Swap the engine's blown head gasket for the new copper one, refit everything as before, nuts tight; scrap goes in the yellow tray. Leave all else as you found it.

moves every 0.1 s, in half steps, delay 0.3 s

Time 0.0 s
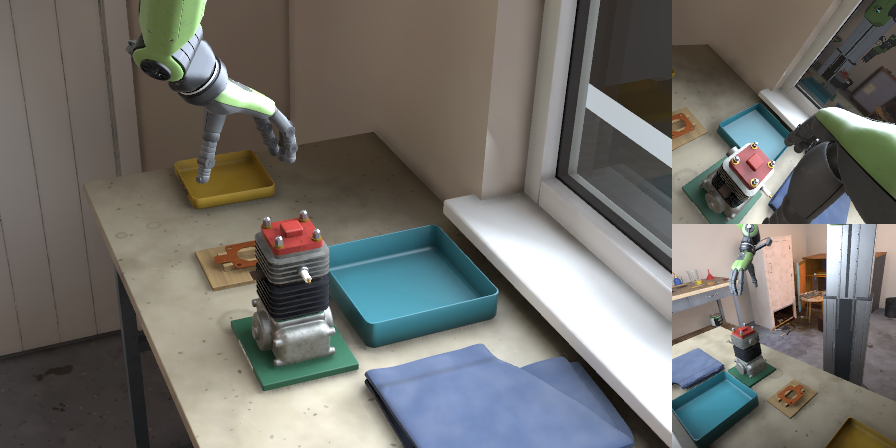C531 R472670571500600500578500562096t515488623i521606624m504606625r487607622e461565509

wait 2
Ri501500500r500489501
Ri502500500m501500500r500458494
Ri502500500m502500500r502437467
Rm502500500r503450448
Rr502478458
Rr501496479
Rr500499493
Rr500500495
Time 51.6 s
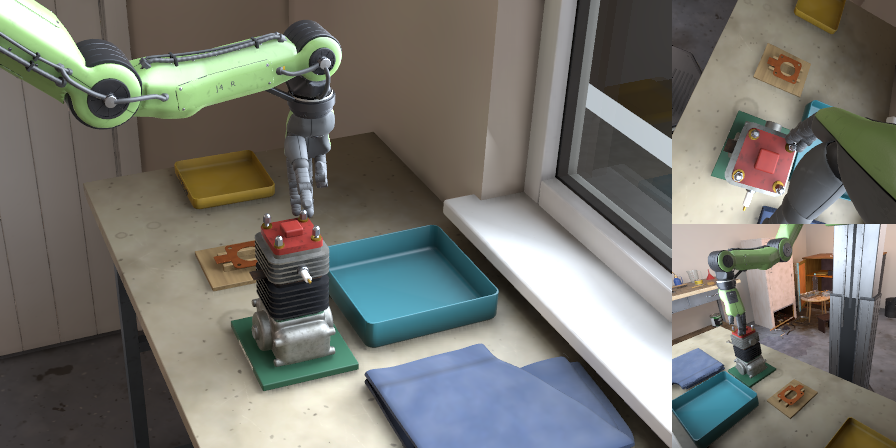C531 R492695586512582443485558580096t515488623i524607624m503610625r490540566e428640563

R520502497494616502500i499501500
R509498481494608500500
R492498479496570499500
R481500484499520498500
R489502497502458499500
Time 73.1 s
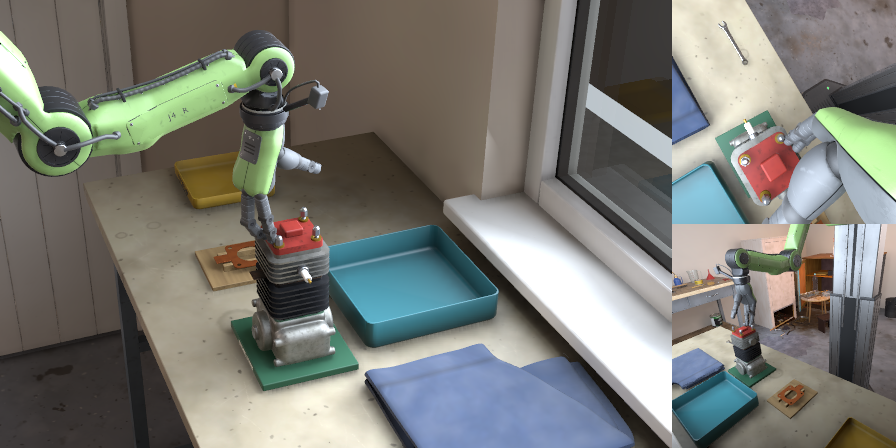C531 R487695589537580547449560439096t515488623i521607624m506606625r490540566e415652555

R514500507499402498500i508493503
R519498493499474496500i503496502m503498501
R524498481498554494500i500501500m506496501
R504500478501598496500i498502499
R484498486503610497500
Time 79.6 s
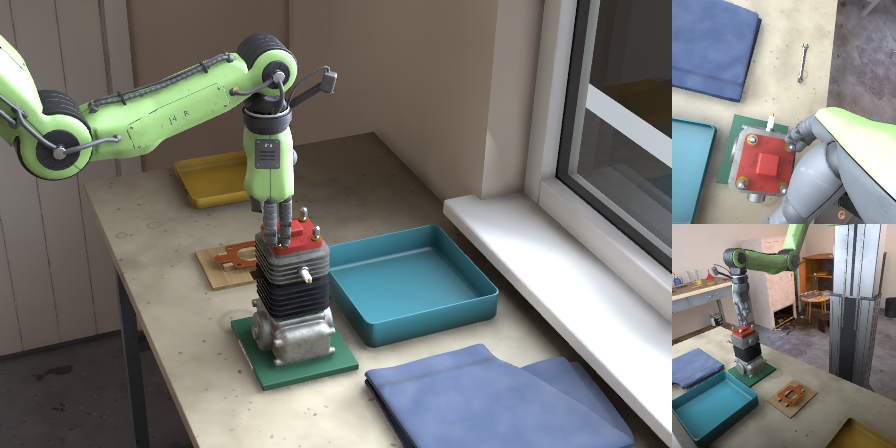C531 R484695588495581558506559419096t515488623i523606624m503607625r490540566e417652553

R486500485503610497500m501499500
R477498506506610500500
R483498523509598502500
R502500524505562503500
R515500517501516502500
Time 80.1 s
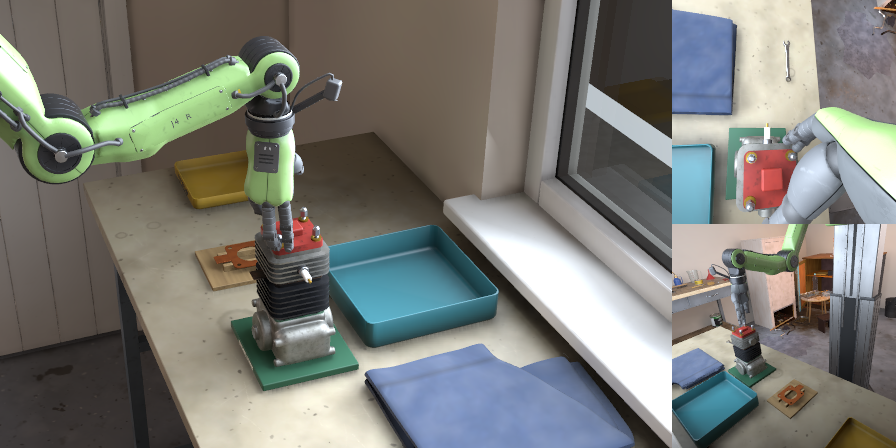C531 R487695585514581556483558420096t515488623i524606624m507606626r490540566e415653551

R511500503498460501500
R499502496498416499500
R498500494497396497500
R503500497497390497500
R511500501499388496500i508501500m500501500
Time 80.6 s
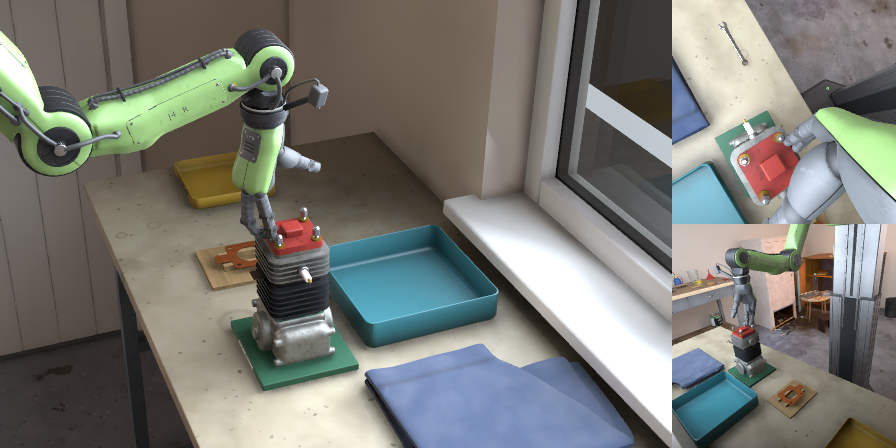C531 R487695588537580547449560438096t515488623i521606624m507606625r490540566e415652555

R521500503499402496500i510500501
R535498491500472494500i512496502
R530502480498552494500i504497501
R503500481500598494500i499500500m502498500
R480496487503608497500
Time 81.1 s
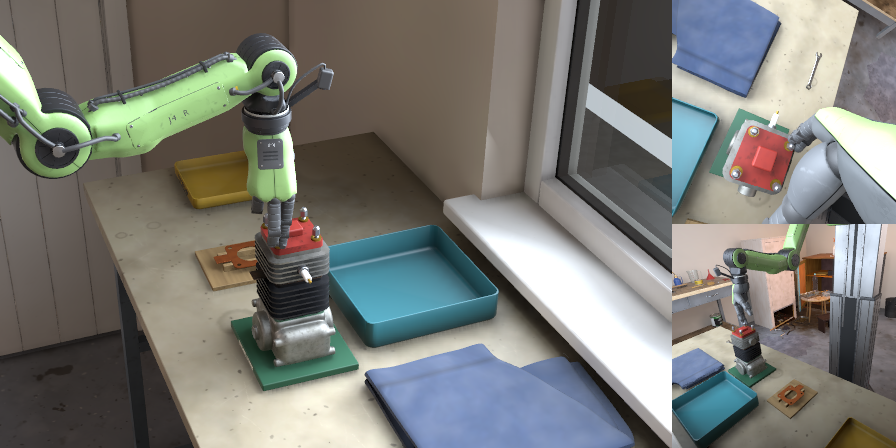C531 R482695588490581558512558420096t515488623i518611622m505607625r490540566e417651553

R476496504506608500500i498500500
R487500520509598502500
R504502524505562503500
R515502517502518501500
R512500505498460499500
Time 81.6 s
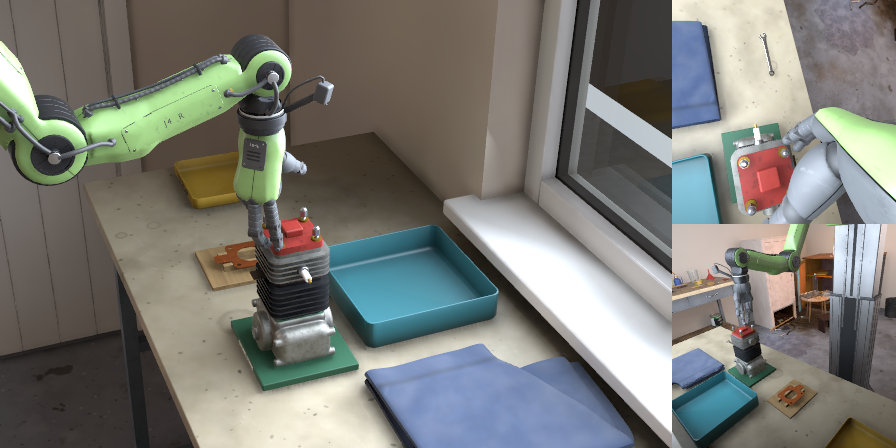C531 R485694585530580551460560430096t515488623i524606624m507606625r490540566e414654553

R499500496498416499500
R497500495497396497500
R505500495497390497500i503498501
R511500501498388499500i506497502
R512500507499402498500i507493503
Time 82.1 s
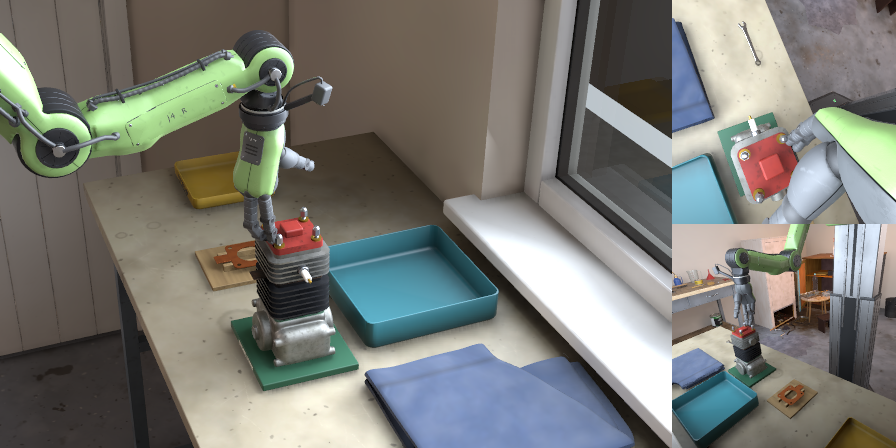C531 R486695589528580553461560430096t515488623i520607623m507606625r490540566e415653555

R517500495499476496500i503496501
R526500481498554494500i500501500
R507502480501598496500m503497501
R484500486503608497500m500499501
R476498504506608500500
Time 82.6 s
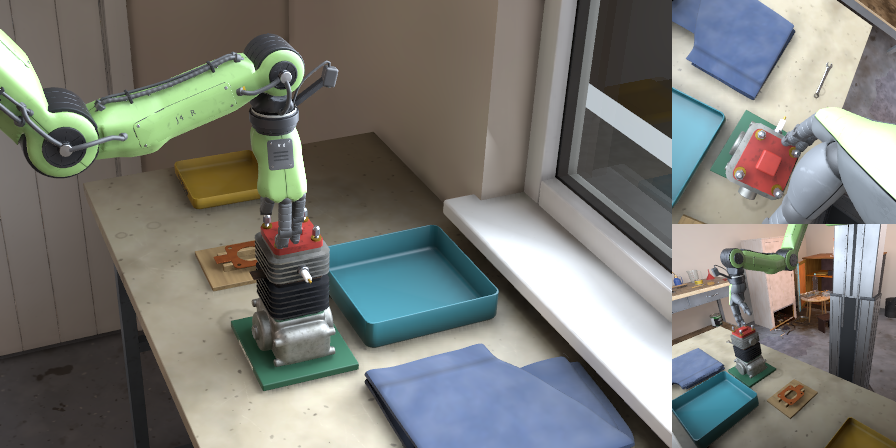C531 R485695587487582556518558420096t515488623i525603625m505608624r490540566e418651552

R485498523509598502500
R502500524505562503500
R515502517502516501500
R512500505499460498500
R499500496498418499500
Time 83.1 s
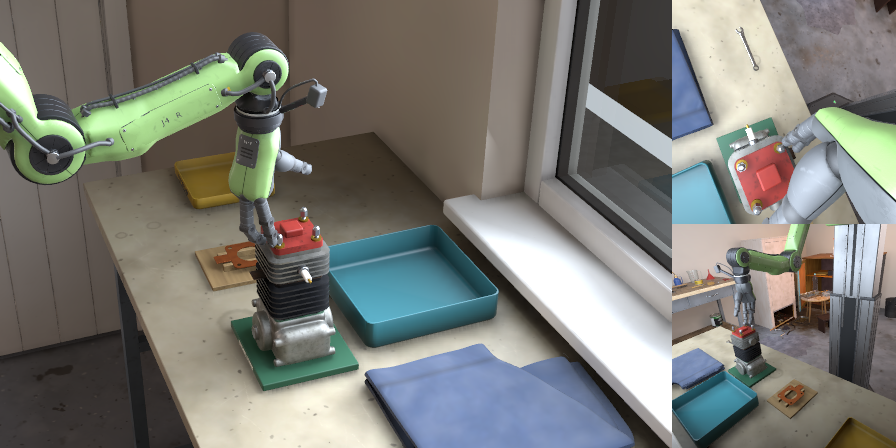C531 R485695585535580549454560435096t515488623i524604625m506606626r490540566e413654554

R498500492496396499500i502500500
R505500495497390497500i503501500
R513500501499388496500i505501500
R519500503499400496500i508499501
R523500494499472496500i507493503
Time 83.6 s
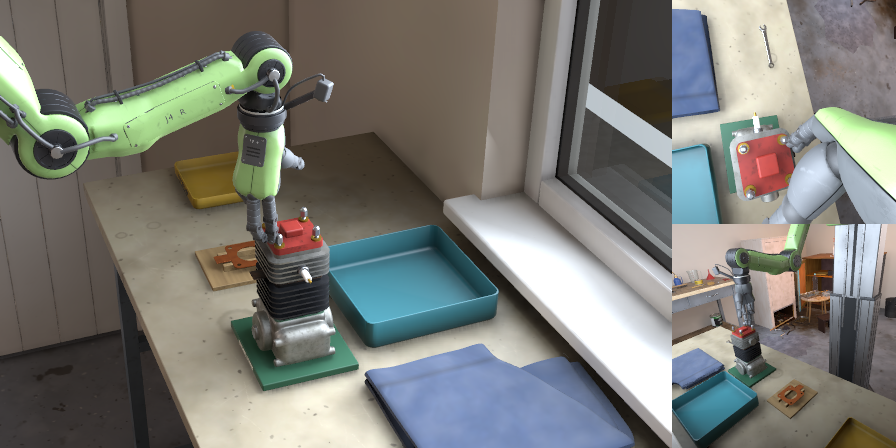C531 R484695589518581556474559424096t515488623i518605624m506606626r490540566e415653554

R526498481498554494500i503498501m503496501
R503500479501598496500i500499500m502498500
R482498486503608497500i499501500
R476498504506608500500m501500500
R487498520509600502500
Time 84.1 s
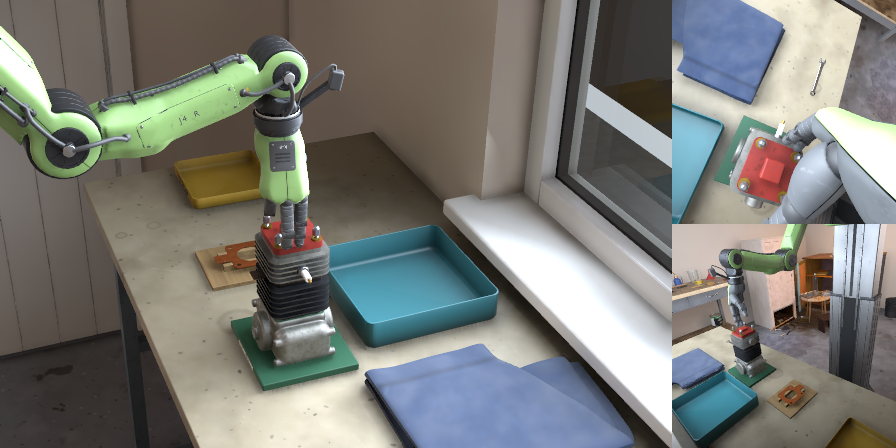C531 R487695586496582557506558418096t515488623i525605624m506607626r490540566e418651552

R502500522505564503500
R512502515501516502500
R509500504498460499500
R501500496498416499500
R498500494495396497500
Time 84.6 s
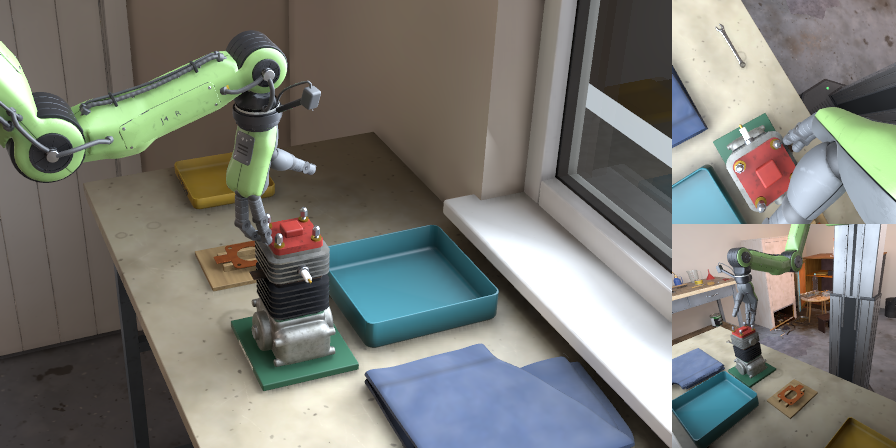C531 R485695587541579545445561443096t515488623i524606624m507606626r490540566e413653555

R503500497497390497500i503498501
R507500504498388499500i503495502
R508502508498402501500i503494503
R517500495497476497500i501498501
R522500482498556494500i501500500m503499500
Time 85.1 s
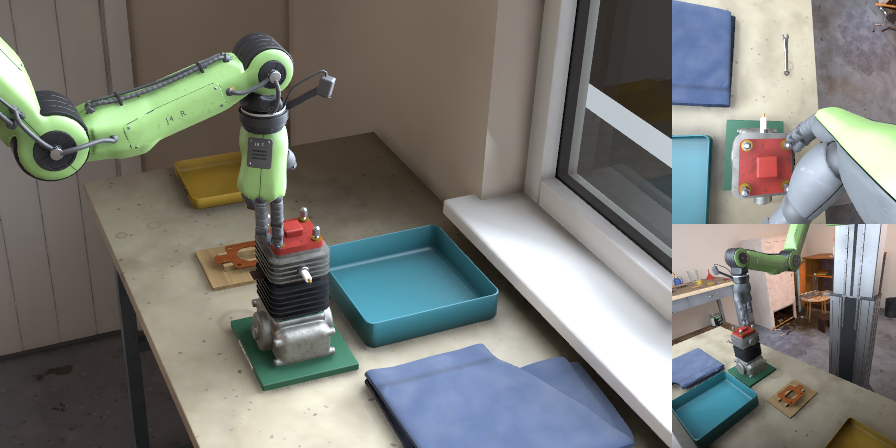C531 R484695588507581559491559420096t515488623i522610623m506607625r490540566e416652553

R504502478501600496500i499501500m502499500
R486500485503602497500
R481498493504566499500i500501500m501500500
R491500498502526499500
Rm499500500
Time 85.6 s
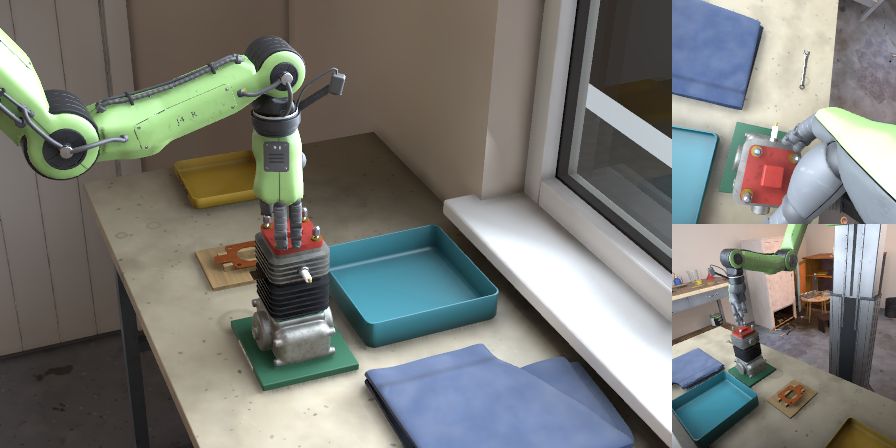C531 R487695585508582557491558419096t515488623i524605625m506606625r490540566e417652551

R502502501
R501500502500506500500
R495498514504542501500
R492498525507574502500
R500498523505558503500
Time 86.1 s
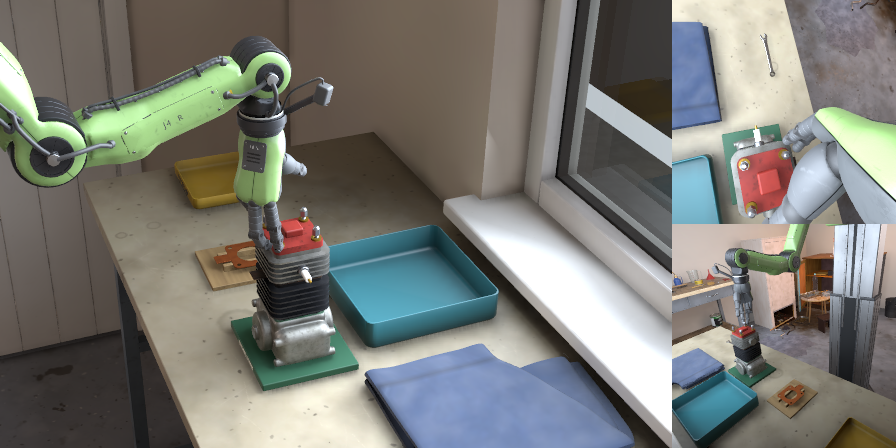C531 R486695584526581553468559426096t515488623i524606624m506606625r490540566e414654551

R510500514501516502500
R509500502498460501500
R501500496498416499500
R498500494497396497500
R503500497497390497500i503498501
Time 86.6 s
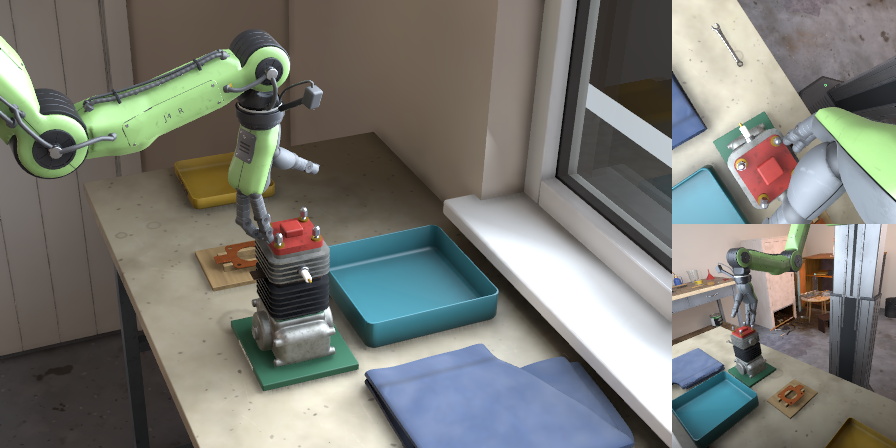C531 R486695588543580543443561445096t515488623i524606624m506606625r490540566e414653555

R510500506498388499500i503495502
R508502508498404501500i502494502
R517500495499478496500i501499501m503500501
R524500481498556494500m507498501
R504502478501598496500
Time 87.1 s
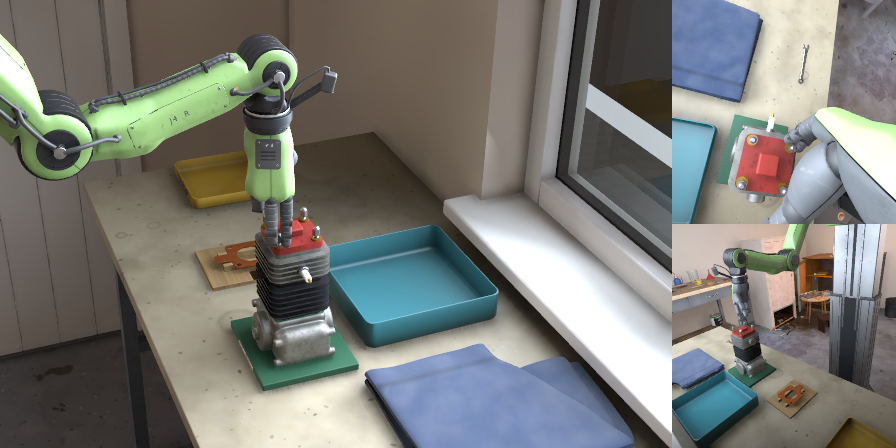C531 R484695588494581558507558419096t515488623i523607624m502607625r490540566e417652553

R484500486503602497500m501499500
R481500493503566497500
R491498498m499500500
R501500502500504500500
hold
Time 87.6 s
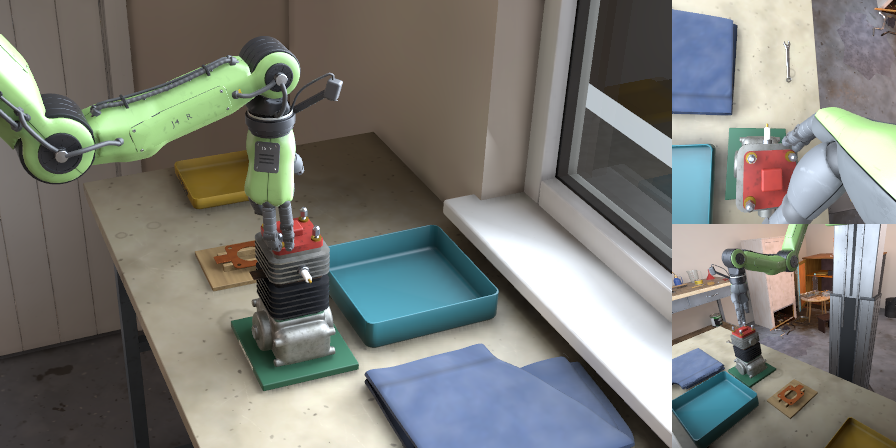C531 R487695585514581556483558420096t515488623i524604625m507606625r490540566e415653551

hold
R493498512504542501500
R490498523507578502500
R500500523505560503500
R512500515501516502500i500502499
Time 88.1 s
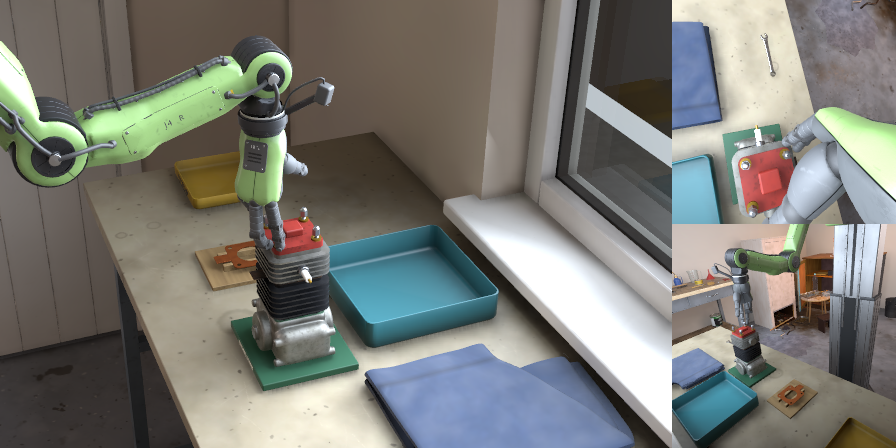C531 R486695584526581553468559426096t515488623i524604625m506606625r490540566e414654551

R509500504498460501500
R501500496498416499500
R498500494497396497500
R505500497497390497500i505503499
R513500501497388497500i508503499
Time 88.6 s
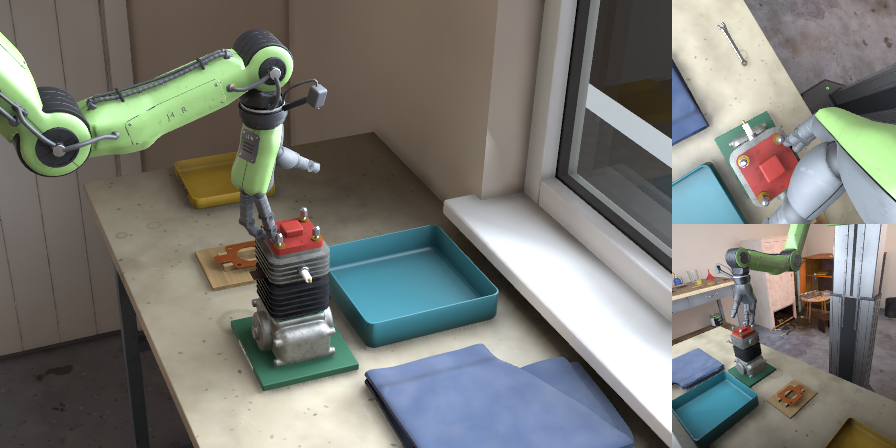C531 R486695588537580547449560438096t515488623i522604625m506606625r490540566e415652555

R523500502499402496500i510502500
R529500494499472496500i509497501
R524502481498554494500i501501500
R499498480500598494500i499500500
R479496485503602497500i498500500
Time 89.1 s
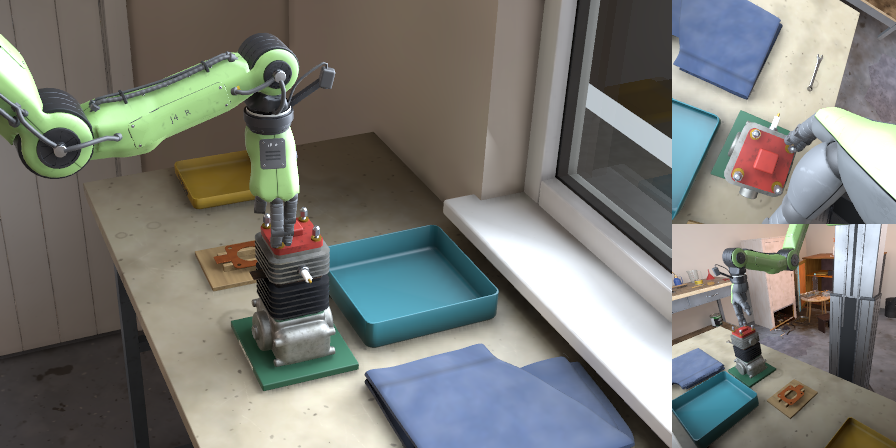C531 R484695587486581557518558421096t515488623i524605624m504609625r490540566e418651553

R481498493504566499500
hold
R504502501500504500500
hold
hold
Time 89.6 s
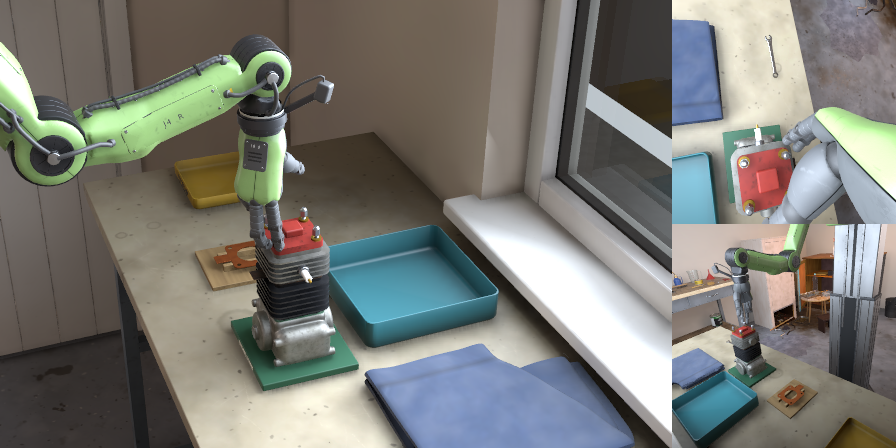C531 R485695584525581554469559425096t515488623i524606624m506607625r490540566e414654551

hold
hold
R500500500
R499500498
hold
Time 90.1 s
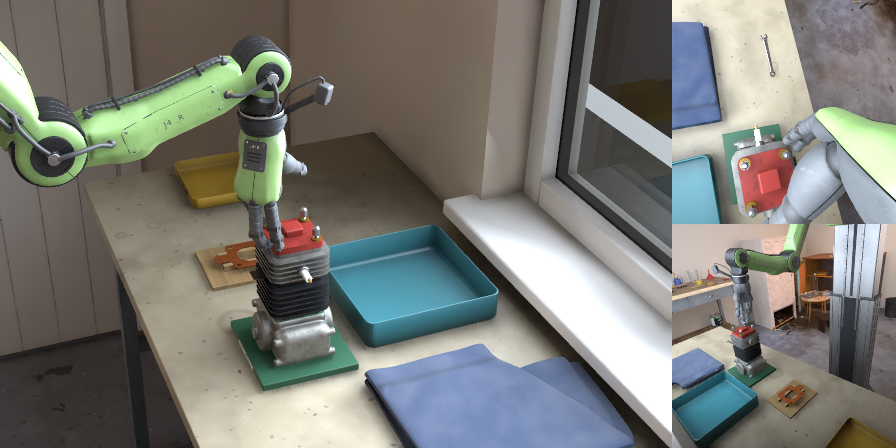C531 R486695584526581553468559426096t515488623i524606624m506607625r490540566e414654551

hold
hold
hold
R497492503499484498500t500505501i500492501m500495500
R490484503501468496500
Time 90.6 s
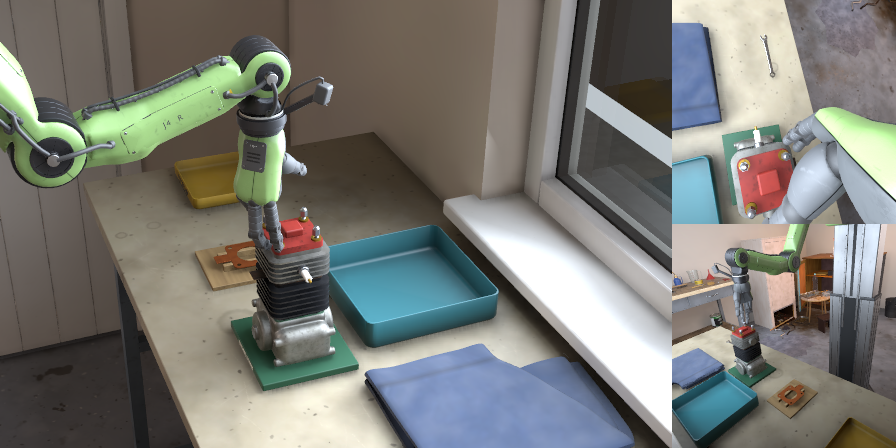C531 R486695584526581553468559426096t515488623i524606624m506607625r490540566e414654551

R485476500500452494500t500505501m500495500
R483470498499438490500m501500500
R487468491496428485500t500507501i500498501m500498500r500500499
R493472481492422479500t500502500i500501500m500497500r500499500
R503476472487420476500t500503501i500499501m500498500r500500499
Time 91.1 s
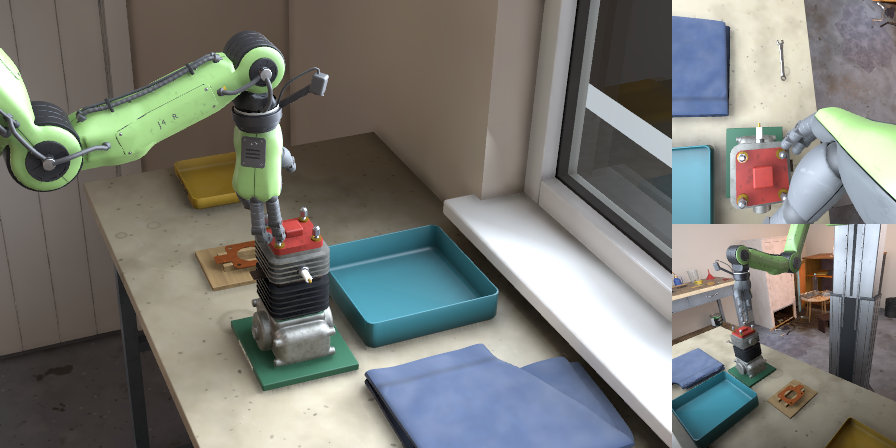C531 R484692584516580558486560421092t515493624i524598625m506602625r490540566e412655550

R508478467484420473500t500498500i500501500m500498500r500500501
R510480462480422472500
R512482460476424473500
R513480457470426473500
R511478458468426473500
